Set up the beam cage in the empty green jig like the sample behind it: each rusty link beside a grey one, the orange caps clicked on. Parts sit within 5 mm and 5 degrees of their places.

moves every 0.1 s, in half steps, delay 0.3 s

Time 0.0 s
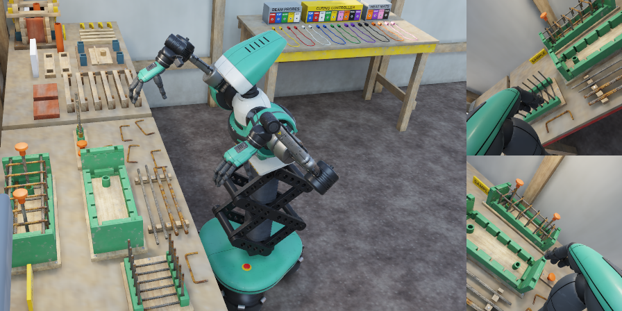C533 R441720682500600500408500460096t515488623i521606624m504606625r487607622l472604602e461705771 L520741597500600500592500539096t515512623i521394624m504394625r487393622l472396602e599753620

hold
Lm500502500
Li498500500m500519499r500511501l500502501
Li496500500m500544485r500542494l502524507
Li495500500m501555462r502563467l506554496
Lm502540457r503550448l507560468
Li498500500m502517470l505538455
Lm501504488l501511465
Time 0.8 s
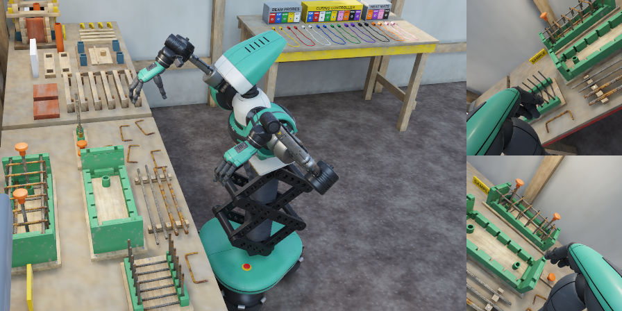C533 R441720682500600500408500460096t515488623i521606624m504606625r487607622l472604602e461705771 L520741597500600500592500539085t515512623i518395624m504429617r487424620l473412608e599753620

Lm500501494l500500486
Lm500500495r500499495l500499494
Rm500498500
Ri498500500m500481499r500489501l500498501
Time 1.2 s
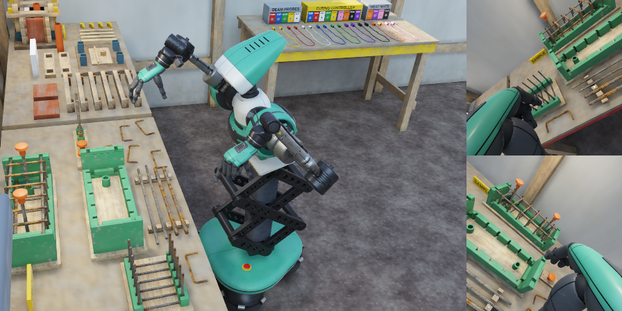C533 R441720682500600500408500460096t515488623i521606624m504606625r487607622l472604602e461705771 L520741597500600500592500539071t515512623i515395624m506457579r490461571l478462564e599753620

Ri496500500m500456485r500458494l502476507
Ri495500500m502445462r502437467l506446496
Rm502460457r503450448l507440468
Ri498500500m502483470l505462455
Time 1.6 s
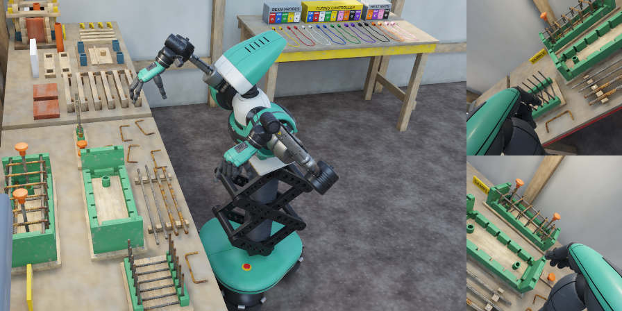C533 R441720682500600500408500460091t515488623i519605624m504583622r487589622l472597606e461705771 L520741597500600500592500539072t515512623i515394624m506457574r490460566l478461560e599753620

Rl501489465
Rm500499494l500500486
Ri500499500m500500495r500501495l500501494
Rt500506501i500494501 Lt500494502i500505502
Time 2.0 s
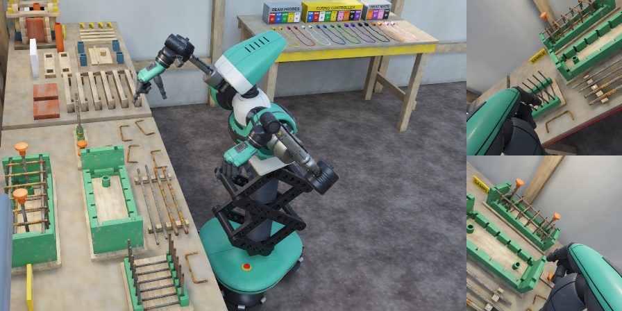C533 R441720682500600500408500460071t515488623i516605624m506544580r490539572l479537570e461705771 L520741597500600500592500539072t515512623i515394624m506457574r490460566l478461560e599753620

Rt500511501i500489501 Lt500489502i500511502
R500498500t500512501i500486498 L500498500t500489501i500511501
Rt500511499i500486492 Lt500490499i500512496
Rt500511493i500486485 Lt500492496i500510491
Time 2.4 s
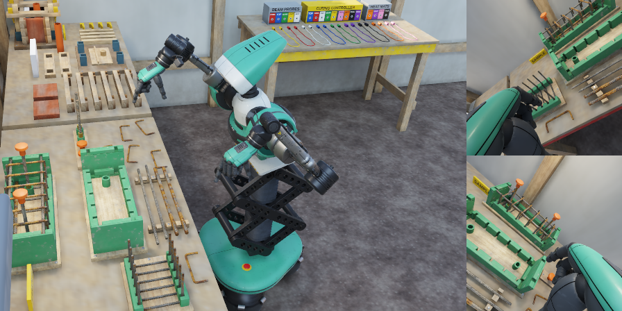C533 R441720682500600500408500460066t515491624i516601625m506544574r490540567l478539560e461705771 L520741597500600500592500539067t515509624i515398625m506457574r490460566l478461560e599753620

Rt500513485i500489486 Lt500490490i500512484
Rt500510484i501490491 Lt501488483i501511486
Rt501509489i502490497 Lt500490486i501510492
Rt501511495i501491499 Lt500489491i501510497
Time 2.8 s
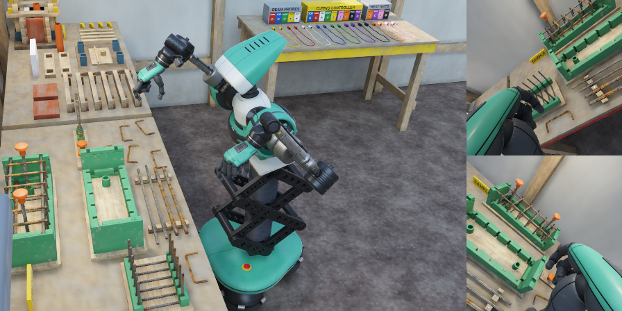C533 R441720682500600500408500460039t515508621i516580613m506543574r490540566l479539560e461705771 L520741597500600500592500539044t515495622i516415619m506457574r490460566l478461560e599753620

Rt501510499 Lt501490497i501505499
Rt501509500 Lt500497499i500501499
Rt500504498i501493497m500500499r500500498l500501499 Lt500493498i501507497m500500498r500500498l500499498
Rt500496499i500497500m501500500r500500499 Lt500502500i500502500m500499500r499500500l500499500
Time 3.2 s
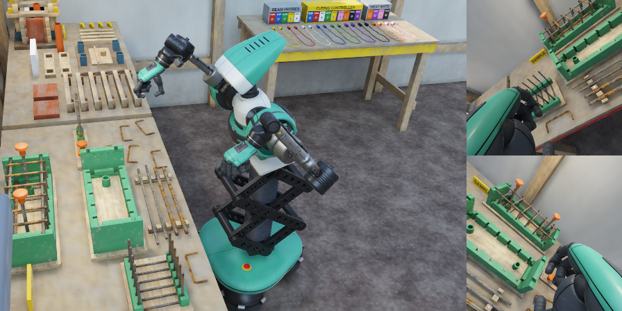C533 R441720682500600500408500460019t517521607i517568608m506543574r490540566l479539560e461705771 L520741597500600500592500539023t516481607i517429608m506457574r490460566l478461560e599753620

Rt500499500m500500501 Lt501499500i500501501m500500501r500500501
Rt501502501m500500501r500500501l501500501 Lt501495499i501505499m500501500r500500499l501500500
Lt501484495i502514494m500500497r500500497l501500498
Rt500505498i501495498m500500499l501500500 Lt500499500i500501500m500499500r500501500l500501500
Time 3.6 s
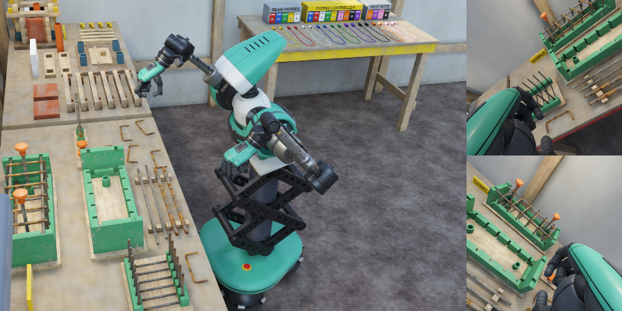C533 R441720682500600500408500460014t517525606i518564607m507543574r490540565l478539559e461705771 L520741597500600500592500539017t517476606i517433606m506456574r490460566l478461559e599753620

Rt501513494i503487493m500500497r500500497l500500497 Lt500505502i499493503m500500501r500500501
Rt500501500i500501500m500501500r499500500l500499500 Lm500500502r500500502l500500501
Rt500497502m500500501r500500501l500500501
Ri498508504
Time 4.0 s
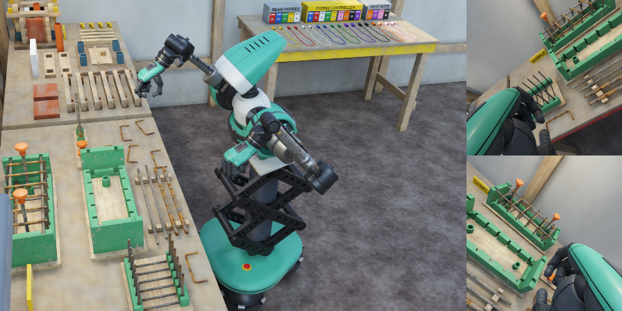C533 R441720682500600500408500460007t517530605i518562606m506543574r490540566l479539559e461705771 L520741597500600500592500539006t517469604i518439605m506456573r490460565l479461559e599753620

hold
hold
R503494501 L503494501
R505480503e503486501 L503482503e489498493
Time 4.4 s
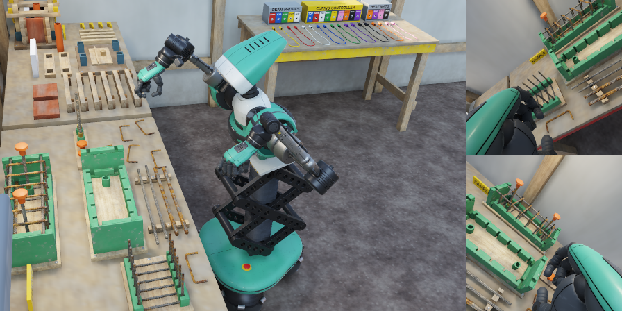C533 R441720682500600500408500460009t518530606i518564608m506543574r490540566l479539560e461705771 L520741597500600500592500539015t517475606i517432608m506456574r490460566l479461559e599753620

R505462503499500503500e506470500 L503464503499500503500e487486492
R505448503e513456500 L503448503e492466494
R505444503e515456495 L505446503e492456494
R503450501e513458496 L503450501e494456496
R498460501e510460499 L497458499e500458500
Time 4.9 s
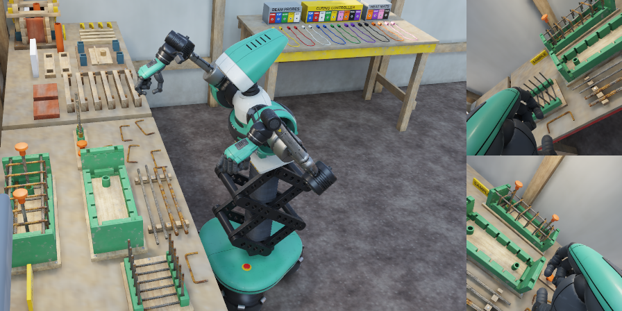C533 R441714682499600499408499460009t518530606i518564608m506543574r490540566l479539560e463700771 L521735598499600499592502539015t517475606i517432608m506456574r490460566l479461559e596750618

R496462499e511460501 L497460499e503456501
R498460501e513458500 L498460501e503456501
R500462500e510462499 L500462500e503460501
R500464500e510462499 L500464500e503460501
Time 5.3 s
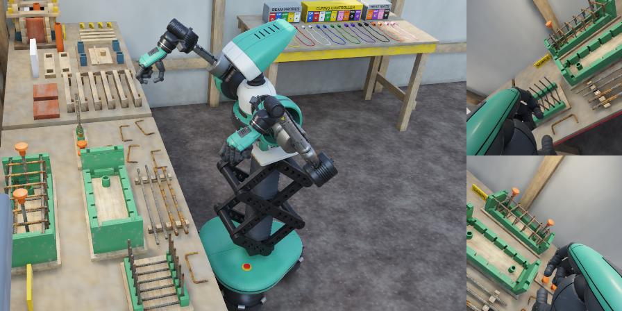C533 R442704682499600500408499460009t518530606i518564608m506543574r490540566l479539560e465693770 L521726598499600499592501539015t517475606i517432608m506456574r490460566l479461559e596743618

R497464499e510462499 L498464501e501460502
R497468499e508464497 L497466499e498462501
R497472499501500497500e506466498 L497470499501500497500e498466501
R496484499e503474501 L497482499e498478501
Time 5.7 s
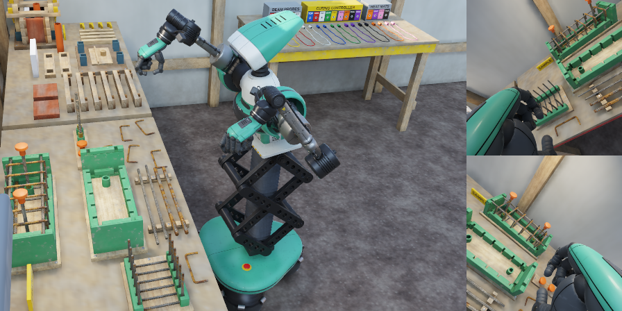C533 R442696682499600499408499460009t518530606i518564608m506543574r490540566l479539560e468685770 L521717598499600499592501539015t517475606i517432608m506456574r490460566l479461559e596734618

Re498490501 L498496501e497496499
L498502501
hold
R500496500
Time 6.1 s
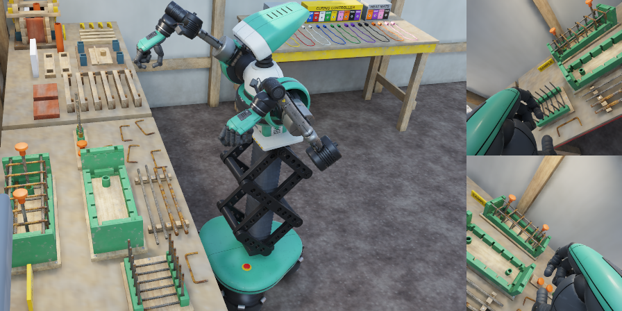C533 R441690682500600500408500460009t518530606i518564608m506543574r490540566l479539560e469678770 L521711597500600500592500539015t517475606i517432608m506456574r490460566l479461559e596727618

hold
B500502499
B501509496
B502519492
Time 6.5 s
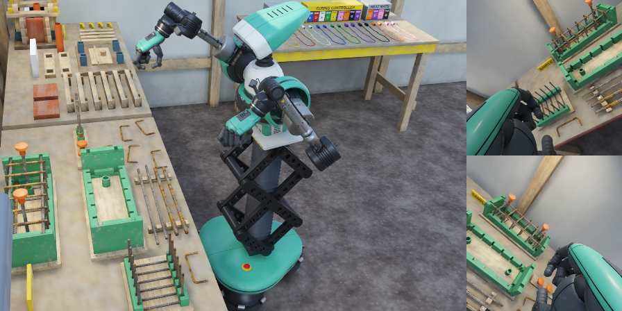C533 R441691682500600500408500460009t518530606i518564608m506543574r490540566l479539560e468678770 L520712597500600500592500539015t517475606i517432608m506456574r490460566l479461559e596727618

B503530488
B503539484
B504547481
B505551479
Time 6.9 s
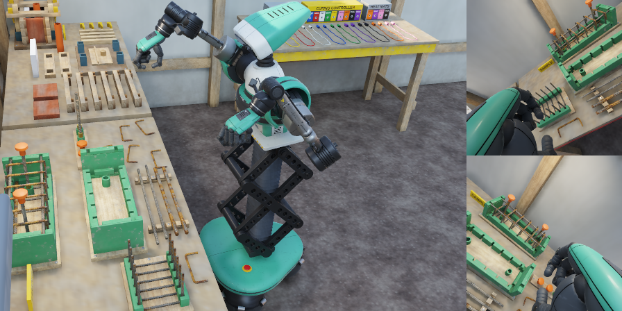C533 R441691681500600500408500461009t518530606i518564608m506543574r490540566l479539560e470678767 L519711596500600499592500538015t517475606i517432608m506456574r490460566l479461559e595727614

B505553479
B505552479
B505550479
B505545481
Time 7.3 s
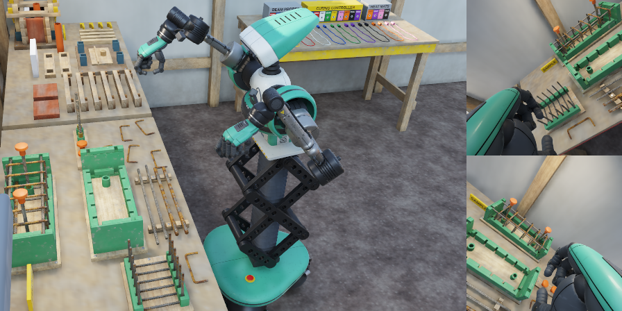C533 R445691666500600500406500467009t518530606i518564608m506543574r490540566l479539560e479678750 L518712576500600500595500533015t517475606i517432608m506456574r490460566l479461559e594727589

B504538484
B503529488
B501518493
B500508497
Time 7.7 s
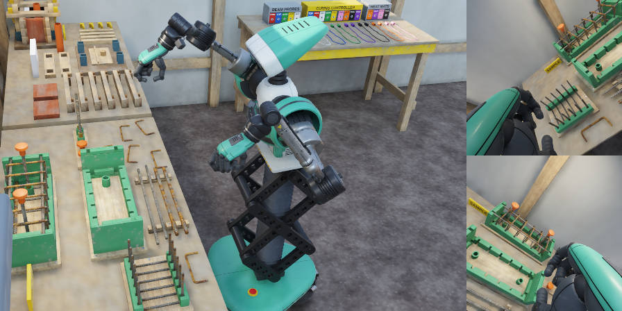C533 R446691654500600500404500472009t518530606i518564608m506543574r490540566l479539560e484678739 L514712560500600500596500528015t517475606i517432608m506456574r490460566l479461559e591727572

hold
hold
hold
hold
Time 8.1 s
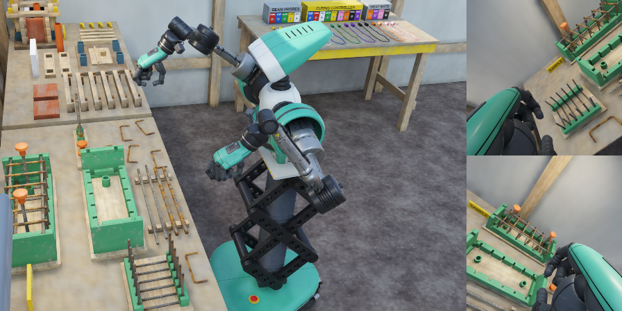C533 R446691648500600501403500474009t518530606i518564608m506543574r490540566l479539560e487678732 L513712553500600501597500525015t517475606i517432608m506456574r490460566l479461559e590727563

L501502496
hold
hold
hold
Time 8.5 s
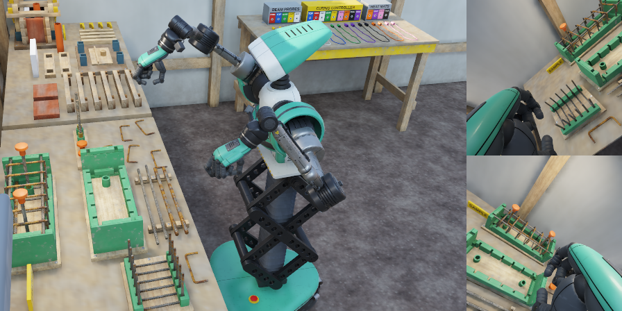C533 R446691649500600500403500474009t518530606i518564608m506543574r490540566l479539560e487678732 L512712554500600500597500525015t517475606i517432608m506456574r490460566l479461559e590727563

hold
hold
R501500497
R503502495497500497500
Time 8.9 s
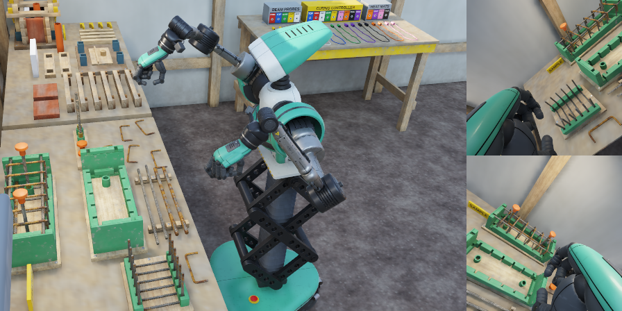C533 R446691649500600500403500474009t518530606i518564608m506543574r490540566l479539560e487678732 L513712554500600500597500525015t517475606i517432608m506456574r490460566l479461559e590727563

R507508489491498492500
R511514482487496487500
R516518473482494483500e493508504
R523520463475494477500e491512505
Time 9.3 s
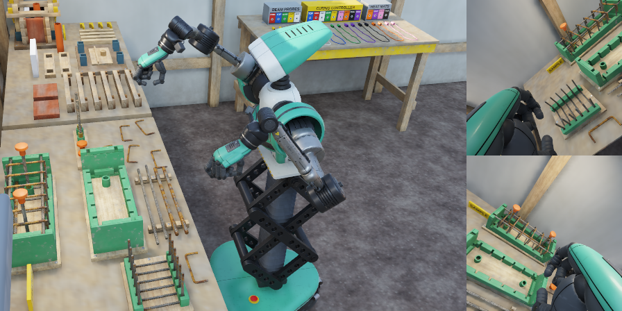C533 R447691649501600500403500474009t518530606i518564608m506543574r490540566l479539560e487678732 L513712554500600500597500525015t517475606i517432608m506456574r490460566l479461559e590727563

R532518458470496468500e489516506
R539516451464496461500e485522505
R545512447459496455500e482530508
R549504446455498448500e480536511
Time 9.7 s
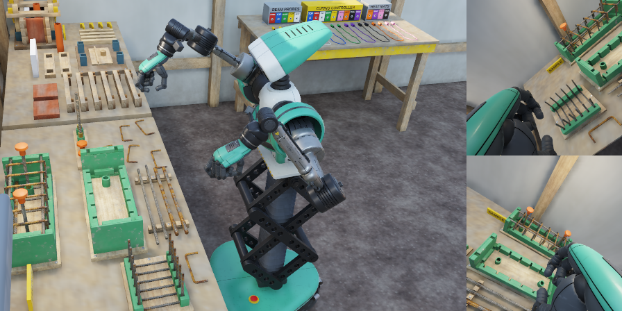C533 R451695643513598487405509470009t518530606i518564608m506543574r490540566l479539560e485680733 L512712554500600500597500525015t517475606i517432608m506456574r490460566l479461559e590727563

R552490447452502438500e481538513
R552474449449504429500e481540513
R546458455448508420500e480546515
R535442465447512412500e478552516
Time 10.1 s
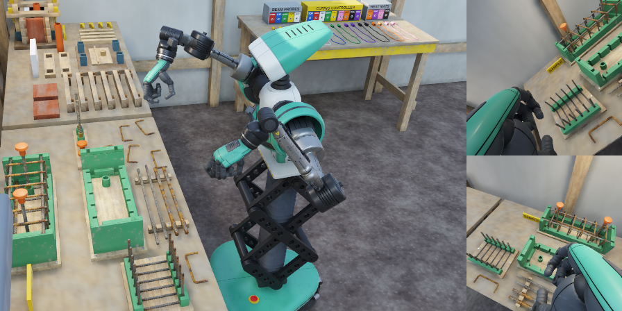C533 R461696631544582462412530462009t518530606i518564608m506543574r490540566l479539560e482686734 L513712554500600500597500525015t517475606i517432608m506456574r490460566l479461559e590727563

R519428475449514403500e483550518
R494418487449516393500e483554518
R465416501452516383500e485562518
R434416516456516375500e488560521
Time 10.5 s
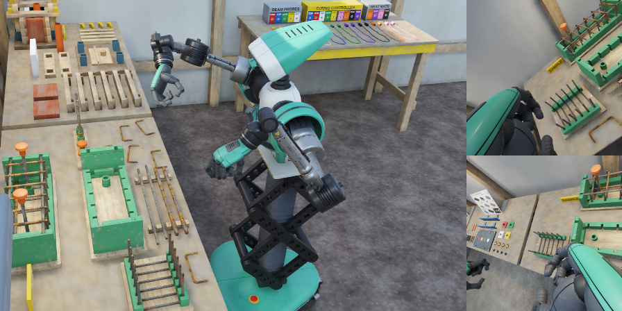C533 R472686620573529438435558451009t518530606i518564608m506543574r490540566l479539560e477695737 L512712554500600500597500525015t517475606i517432608m506456574r490460566l479461559e590727563

R403430530459516370500e490564520
R373458543463516365500e490566520
R351484554466514360500e496564525
R339524560466510355500e501568527
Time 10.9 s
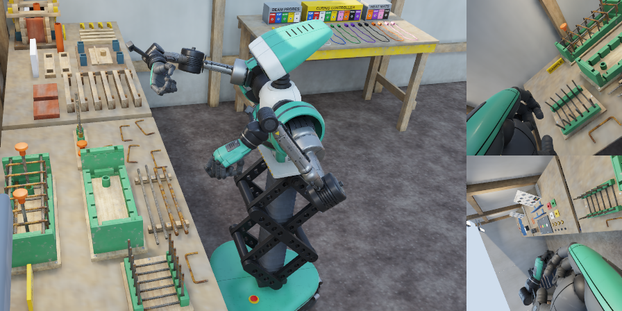C533 R466665619555450433486573433009t518529606i518564608m506543574r490540566l479539560e475706740 L512711554500600500597500525015t517475606i517432608m506456574r490460566l479461559e590727563

R336562565468508355500e502566525
R339598569471510356500e504564526
R353626570475512361500
R374644576481518369500
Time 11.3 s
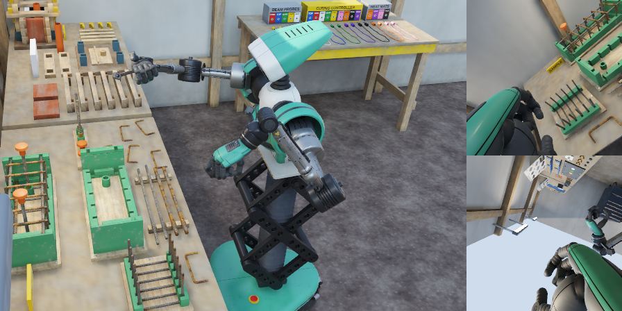C533 R433660630475418448540540418009t518529606i518564608m506543574r490540566l479539560e473719745 L512711554500600500597500525015t517475606i517432608m506456574r490460566l479461559e590727563

R400652580489520379500e513540532
R431656584499520389500e513534532
R460658589506514397500e514532535
R482652597506510403500e516530541
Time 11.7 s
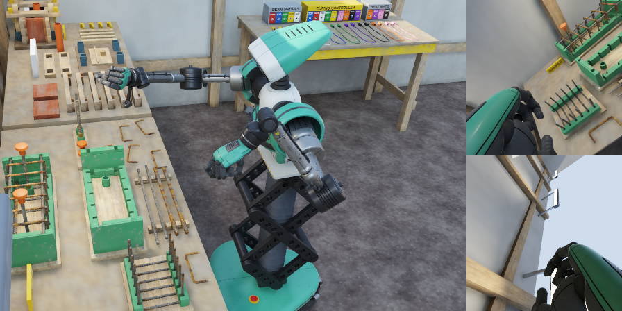C533 R399687644411473463542480412009t518530606i518564608m506543574r490540566l479539560e475730751 L512712554500600500597500525015t517475606i517432608m506456574r490460566l479461559e590727563

R496642609504504412500e520530546
R506628620501502420500e525532551
R515612628495498430500e530532553
R524592627490496438500e533528554
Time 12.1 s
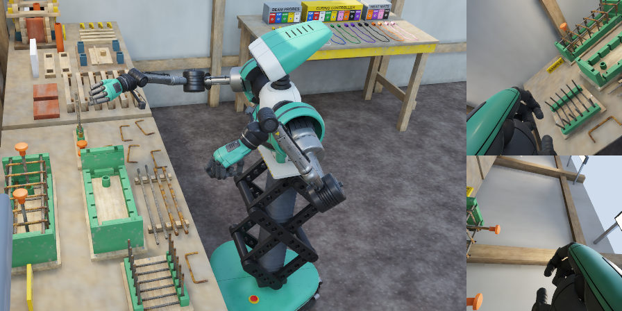C533 R389722663414544474508462408009t518530606i518564608m506543574r490540566l479539560e478737759 L513712554500600500597500525015t517475606i517432608m506456574r490460566l479461559e590727563

R532572620487494448500e534524552
R537554610485492456500
R540538601484492463500
R539522590482490470500
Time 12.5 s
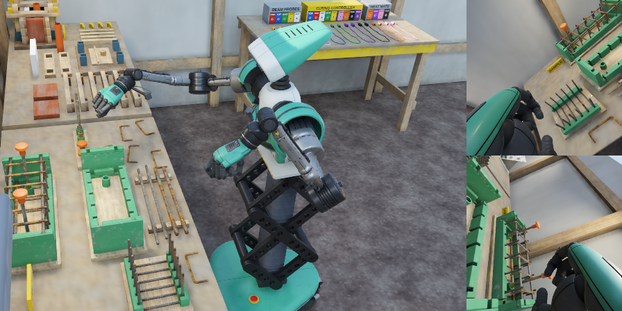C533 R393748689447580471489460409009t518530606i518564608m506543574r490540566l479539560e484744771 L512712554500600500597500525015t517475606i517432608m506456574r490460566l479461559e590727563

R537512580482490477500
R534502569484490482500
R530498559485492486500
R527494548486494490500
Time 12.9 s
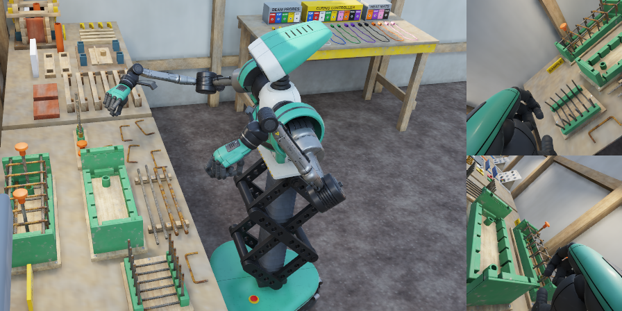C533 R402757710473587459483454413009t518530606i518564608m506543574r490540566l479539560e491747780 L513712554500600500597500525015t517475606i517432608m506456574r490460566l479461559e590727563

R522494539489494493500
R516494528492494494500
R510496518
R505498509
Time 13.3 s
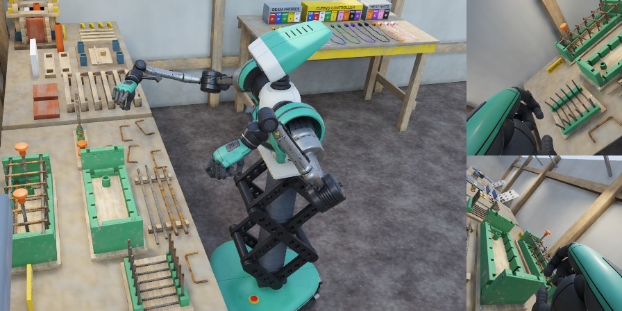C533 R410757723486583447483445418009t518530606i518564608m506543574r490540566l479539560e497748787 L513712554500600500597500525015t517475606i517432608m506456574r490460566l479461559e590727563

hold
hold
hold
L498500501
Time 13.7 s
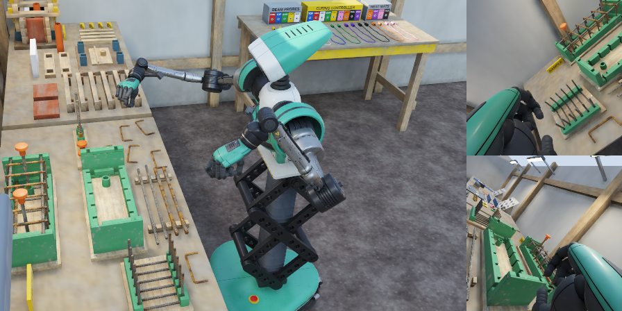C533 R412756726488582444484443419009t518530606i518564608m506543574r490540566l479539560e498748788 L512712554500600500597500525015t517475606i517432608m506456574r490460566l479461559e590727563

L496500501
L491502503
L485504505
L481506506498500501500e491500499
L475508508e487502498
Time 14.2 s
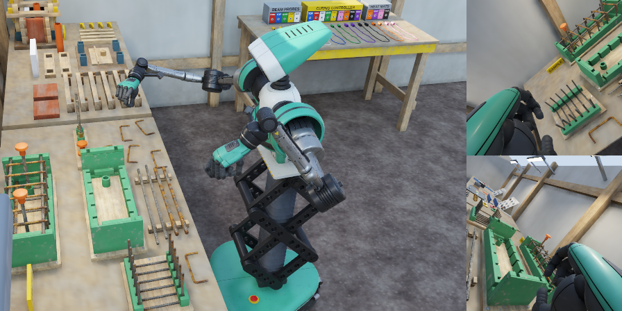C533 R412756726488582444484443419009t518530606i518564608m506543574r490540566l479539560e497748788 L511712554500600500597500525015t517475606i517432608m506456574r490460566l479461559e590727563

L470508510497500503500e487502498
R500500500 L468510511e493496498
L464510512497498503500e489494497
L460514513497498503500e489496497
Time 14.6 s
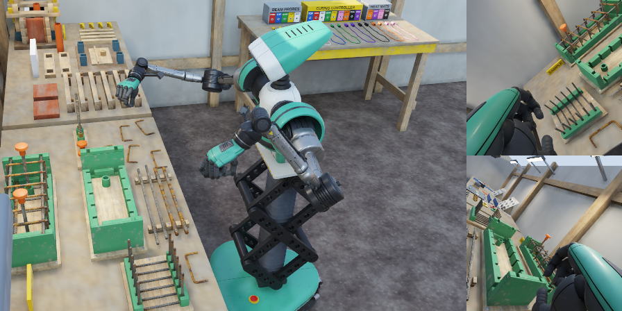C533 R412756726488582444484443419009t518530606i518564608m506543574r490540566l479539560e498748788 L507713555500600499597501525015t517475606i517432608m506456574r490460566l479461559e588727563

L459516516497500503500e487496498
L459516516497500503500e493492498
L459516516496500506500e491490499
L459522516496498506500e491494499
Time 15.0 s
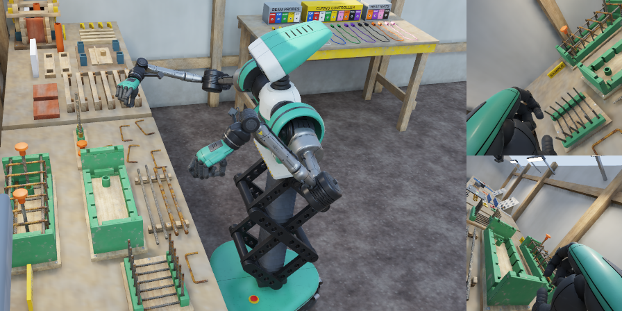C533 R412756726488582444484443419009t518530606i518564608m506543574r490540566l479539560e497748788 L499716558498600497597503526015t517475606i517432608m506456574r490460566l479461559e586725562

L459522516496498506500e491492499
L459524516495498504500e489494497
L463524515495498504500e493494498
L465528514496500506500e497492499
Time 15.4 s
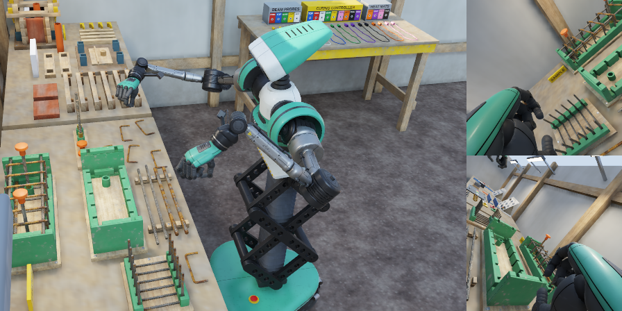C533 R412756726488582444484443419009t518530606i518564608m506543574r490540566l479539560e498748788 L490720561495600494596506527015t517475606i517432608m506456574r490460566l479461559e584723562

L468530513496500506500e497488499
L472534510497498505500e499488498
L475534508497498505500e504488499
L479534505497498505500e506490500
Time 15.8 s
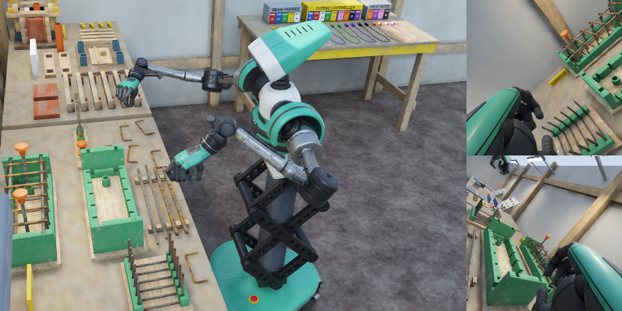C533 R411756726488582444484443419009t518530606i518564608m506543574r490540566l479539560e497748788 L482726564492599490596510527015t517475606i517432608m506456574r490460566l479461559e583721562

L483536506499498504500e508492499
L485536505499498504500e508492499
L487536504499498504500
L491536503502498506500
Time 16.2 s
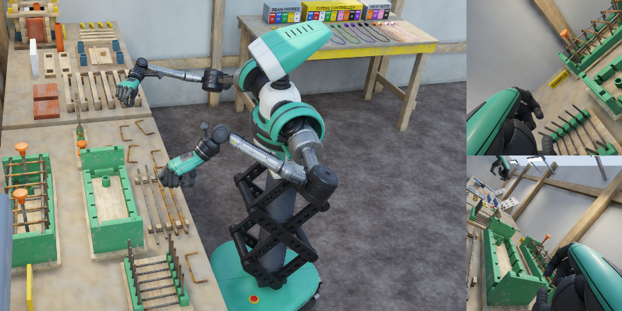C533 R411756726488582444484443419009t518530606i518564608m506543574r490540566l479539560e497748788 L477733565489599488595514528015t517475606i517432608m506456574r490460566l479461559e583719562

L492536503
L495534504503500503500
L497532503504500505500
L499530503e511500501
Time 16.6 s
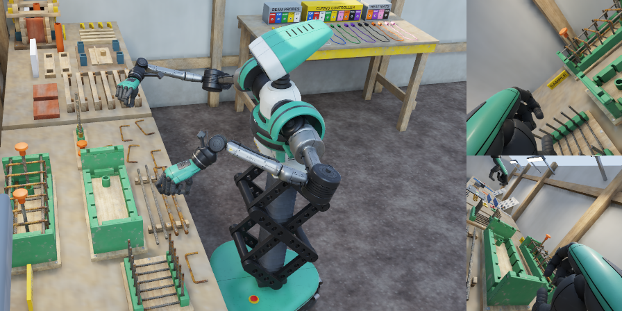C533 R412756726488582444484443419009t518530606i518564608m506543574r490540566l479539560e498748787 L474742566486598489594516530015t517475606i517432608m506456574r490460566l479461559e585718562

L499526503503500503500e504502501
Re497504499 L499526504505500503500e504508501
R500496500498500501500 L499518504e506502500
L501518504503500503500e504504501
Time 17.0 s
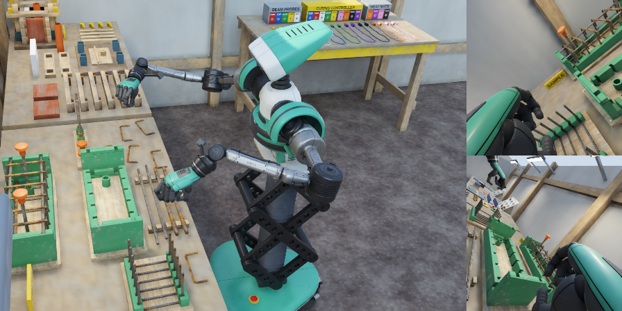C533 R412756726488582444484443419009t518530606i518564608m506543574r490540566l479539560e498748788 L473748566484598490594518530015t517475606i517432608m506456574r490460566l479461559e587717562

Re500494500 L501518504e504504501
L501514504503500501500e502502499
L499506503
R500502500
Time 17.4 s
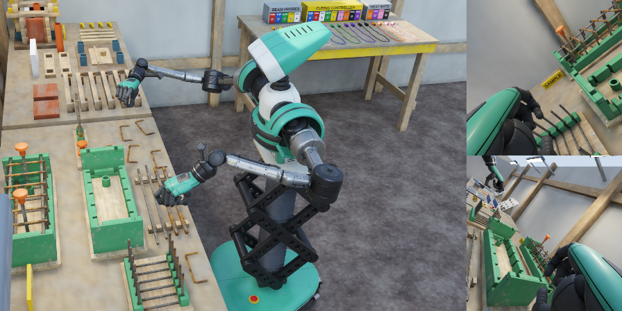C533 R412756726488582444484442420009t518530606i518564608m506543574r490540566l479539560e498749788 L473752567483598493593519531015t517475606i517432608m506456574r490460566l479461559e588718562

hold
L500500500
hold
hold
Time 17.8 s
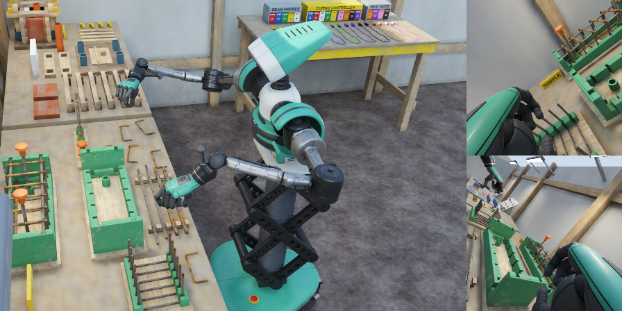C533 R412756726488582444484442420009t518530606i518564608m506543574r490540566l479539560e498748788 L473753568482598494593519531015t517475606i517432608m506456574r490460566l479461559e588718563

L500520500
L500542500
L499566498
L499578496
L499580496
L499566498
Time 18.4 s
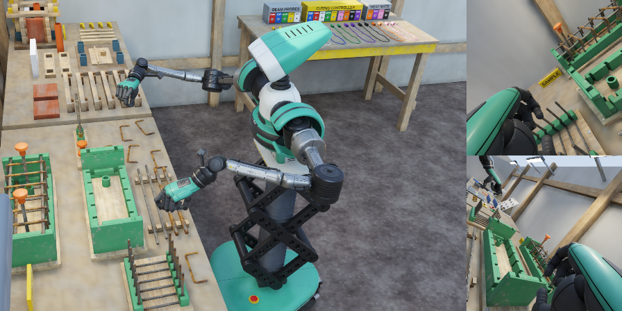C533 R412756726488582444484442420009t518530606i518564608m506543574r490540566l479539560e498748788 L473758568482598494593519531015t517475606i517432608m506456574r490460566l479461559e588719563

L500548500500500500500
L502532499
L502514499
L500504500
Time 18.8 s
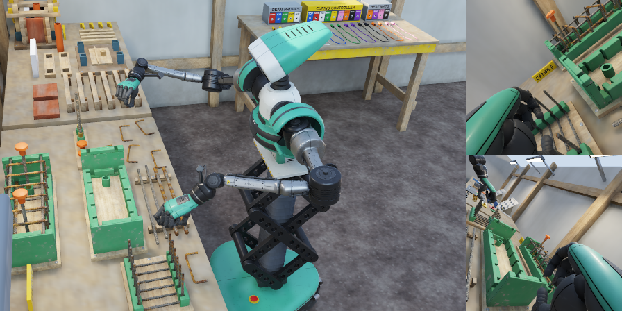C533 R412756726488582444484442420009t518530606i518564608m506543574r490540566l479539560e498748788 L472775567482598494593519531015t517475606i517432608m506456574r490460566l479461559e587720562

hold
hold
L497510499t500497500i500503500
L494522496t500495500i500505500
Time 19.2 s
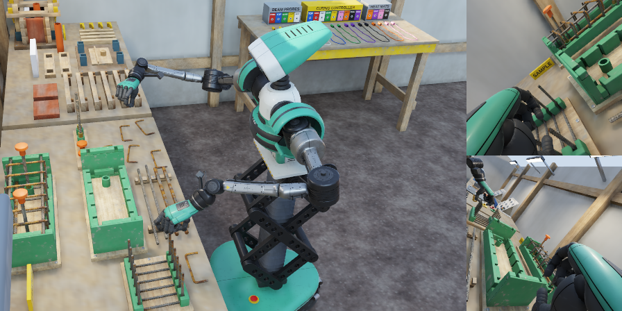C533 R412756726488582444484442420009t518530606i518564608m506543574r490540566l479539560e497748788 L472778567482598494593519531015t517475606i517432608m506456574r490460566l479461559e587721562

L497528497
L500528500i500505500
L500524500t500498500i501505500
L500518500i501505500
L500510500t500498500i501505500
